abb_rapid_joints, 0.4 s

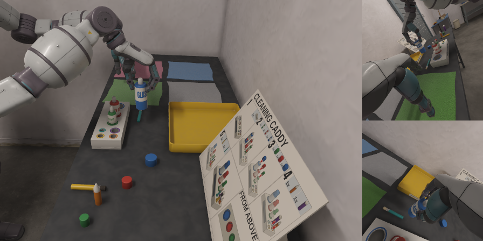R joints 60 10 -42 92 11 -90 42, 791 38 172, 1 1 -100, 100 -2 1, 36, tips 22 28 153, 30 84 155, 6 83 154. L joints 34 43 -12 92 86 -68 -54, 684 320 96, 14 -22 -97, -48 84 -26, 119, tips 21 14 152, 30 -130 154, 6 -130 154. Torso joints 528. Base. Camera 881 -876 611, 6 84 -54, 100 -3 6
T_ROB_R: MoveAbsJ [59.5,10.0,-41.8,92.0,11.5,-90.1,42.5], vmax, fine, tool0;
T_ROB_R: g_MoveTo 35.5;
T_ROB_R: Set_thumb [21.5,27.7,153.3];
T_ROB_R: Set_index [29.6,84.1,154.9];
T_ROB_R: Set_middle [5.9,83.2,154.2];
T_ROB_L: MoveAbsJ [34.3,43.1,-12.2,92.4,85.8,-67.6,-53.8], vmax, fine, tool0;
T_ROB_L: g_MoveTo 119.0;
T_ROB_L: Set_thumb [21.5,13.5,151.9];
T_ROB_L: Set_index [29.9,-129.6,153.6];
T_ROB_L: Set_middle [5.8,-130.2,154.5];
Set_torso [528.1];
Set_base [0.0,0.0,0.0];

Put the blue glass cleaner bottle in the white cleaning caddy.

T_ROB_R: MoveAbsJ [57.9,7.0,-45.2,95.3,8.1,-93.5,46.6], vmax, fine, tool0;
T_ROB_R: g_MoveTo 20.7;
T_ROB_R: Set_thumb [23.5,46.8,149.3];
T_ROB_R: Set_index [29.1,70.2,151.1];
T_ROB_R: Set_middle [6.3,78.2,152.7];
T_ROB_L: MoveAbsJ [34.2,43.1,-12.2,92.4,85.9,-67.6,-53.8], vmax, fine, tool0;
Set_base [0.1,0.1,0.0];
